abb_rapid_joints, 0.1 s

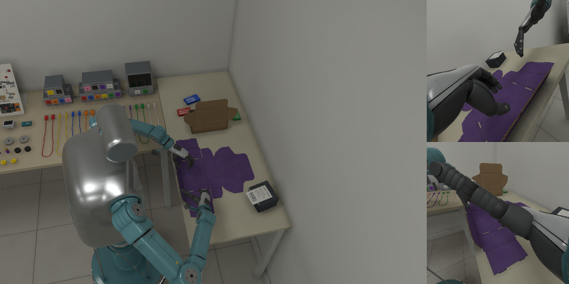R joints 50 59 -70 118 86 -33 19, 374 -94 906, -34 54 -77, 82 58 4, 89, tips 122 2 33, 21 106 124, 4 106 125. L joints 18 46 -35 132 37 -55 25, 396 112 901, 8 -29 -95, -81 54 -23, 38, tips 16 -20 125, 21 -74 125, 4 -73 125. Torso joints 316. Base. Camera 60 -867 2387, 28 56 -78, 92 -38 6
T_ROB_R: MoveAbsJ [50.2,59.0,-69.9,118.5,86.1,-32.6,19.2], vmax, fine, tool0;
T_ROB_R: g_MoveTo 88.7;
T_ROB_R: Set_thumb [122.4,2.5,32.5];
T_ROB_R: Set_index [21.3,106.1,124.1];
T_ROB_R: Set_middle [4.5,106.2,124.9];
T_ROB_L: MoveAbsJ [18.1,46.1,-35.2,132.4,37.3,-55.3,25.1], vmax, fine, tool0;
T_ROB_L: g_MoveTo 38.4;
T_ROB_L: Set_thumb [15.5,-19.8,124.6];
T_ROB_L: Set_index [20.9,-73.6,125.5];
T_ROB_L: Set_middle [4.1,-72.8,125.0];
Set_torso [315.9];
Set_base [0.0,0.0,0.0];

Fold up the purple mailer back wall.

T_ROB_R: MoveAbsJ [51.0,56.8,-66.7,108.4,103.2,-38.5,16.3], vmax, fine, tool0;
T_ROB_R: g_MoveTo 88.4;
T_ROB_R: Set_thumb [122.4,0.3,31.1];
T_ROB_R: Set_index [21.4,106.2,124.1];
T_ROB_R: Set_middle [4.4,106.8,125.4];
T_ROB_L: MoveAbsJ [6.4,42.4,-30.3,138.4,22.7,-58.9,39.5], vmax, fine, tool0;
T_ROB_L: g_MoveTo 38.3;
T_ROB_L: Set_thumb [15.8,-20.0,124.6];
T_ROB_L: Set_index [20.8,-73.3,125.5];
T_ROB_L: Set_middle [4.1,-72.5,125.1];
Set_base [0.0,-0.1,0.0];
